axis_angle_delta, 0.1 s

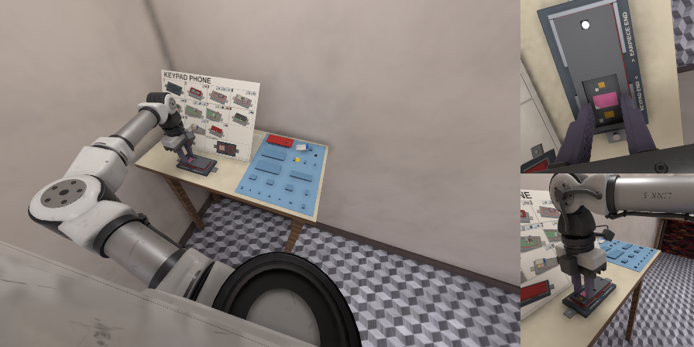R 652 439 35, -1 -4 -100, -100 9 1, 29. Camera 244 20 530, 62 17 -77, 27 -96 0

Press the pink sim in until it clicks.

position: 0.0 -0.1 0.5
